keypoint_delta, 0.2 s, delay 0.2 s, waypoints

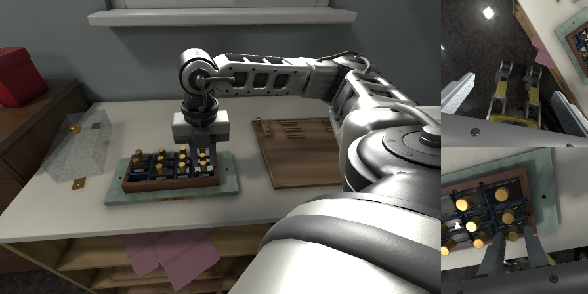R -40 329 320, 0 100 0, 100 0 9, 28. L -299 44 68, 0 100 0, 69 0 72, 110. Base. Head -46 42. Camera 423, 0 67 74, 100 0 0

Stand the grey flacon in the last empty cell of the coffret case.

R565459522494500504506500496 L501500500 B500500500 E505499
